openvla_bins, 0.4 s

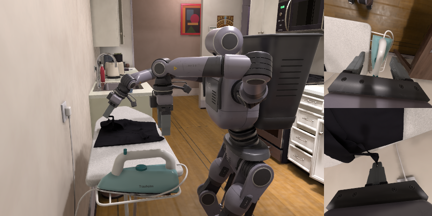R -285 35 1291, -57 80 21, -3 23 -97, 2. L 6 70 878, 2 97 24, 16 24 -96, 72. Camera 1364, -1 -97 -25

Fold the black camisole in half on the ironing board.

136 188 105 131 109 132 0 128 128 128 128 128 128 196
